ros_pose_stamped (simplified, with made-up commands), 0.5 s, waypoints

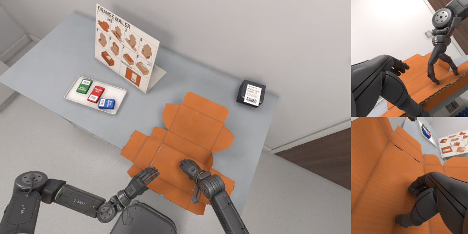R 517 -52 14, 0 0 -100, 34 94 0, 54, tips 13 7 104, 16 75 105, 3 73 104, -10 76 102, -23 78 91. L 413 67 69, 67 -39 -63, -65 10 -76, 81, tips 13 13 102, 18 -89 104, 3 -90 105, -11 -90 102, -24 -88 86. Base. Camera 419 -19 851, 35 16 -92, 47 -88 2
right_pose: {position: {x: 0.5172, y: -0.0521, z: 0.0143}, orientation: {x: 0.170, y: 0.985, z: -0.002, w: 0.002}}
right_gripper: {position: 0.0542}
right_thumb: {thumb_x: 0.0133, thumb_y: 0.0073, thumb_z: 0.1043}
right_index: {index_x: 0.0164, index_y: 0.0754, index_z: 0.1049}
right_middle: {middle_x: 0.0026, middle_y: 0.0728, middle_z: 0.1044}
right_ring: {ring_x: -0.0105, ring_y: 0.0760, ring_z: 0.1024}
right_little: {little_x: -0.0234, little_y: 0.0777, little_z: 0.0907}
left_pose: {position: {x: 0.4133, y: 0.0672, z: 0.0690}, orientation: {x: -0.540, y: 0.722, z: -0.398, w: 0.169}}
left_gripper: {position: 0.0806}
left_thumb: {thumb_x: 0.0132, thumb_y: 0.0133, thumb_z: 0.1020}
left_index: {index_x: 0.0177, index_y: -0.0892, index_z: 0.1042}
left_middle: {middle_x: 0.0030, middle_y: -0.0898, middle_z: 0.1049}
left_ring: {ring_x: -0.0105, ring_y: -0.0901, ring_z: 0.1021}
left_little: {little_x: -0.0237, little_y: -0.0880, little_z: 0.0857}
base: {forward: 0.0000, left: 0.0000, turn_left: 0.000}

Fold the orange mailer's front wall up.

right_pose: {position: {x: 0.5157, y: -0.0536, z: 0.0041}, orientation: {x: 0.170, y: 0.985, z: -0.004, w: -0.002}}
right_gripper: {position: 0.0585}
right_thumb: {thumb_x: 0.0123, thumb_y: 0.0043, thumb_z: 0.1044}
right_index: {index_x: 0.0175, index_y: 0.0744, index_z: 0.1049}
right_middle: {middle_x: 0.0037, middle_y: 0.0752, middle_z: 0.1054}
right_ring: {ring_x: -0.0105, ring_y: 0.0765, ring_z: 0.1024}
right_little: {little_x: -0.0234, little_y: 0.0781, little_z: 0.0908}
left_pose: {position: {x: 0.4644, y: 0.0588, z: 0.0694}, orientation: {x: -0.608, y: 0.787, z: -0.098, w: 0.026}}
left_gripper: {position: 0.0720}
left_thumb: {thumb_x: 0.0110, thumb_y: 0.0048, thumb_z: 0.1049}
left_index: {index_x: 0.0177, index_y: -0.0891, index_z: 0.1042}
left_little: {little_x: -0.0237, little_y: -0.0879, little_z: 0.0857}
base: {forward: 0.0001, left: -0.0001, turn_left: 0.000}
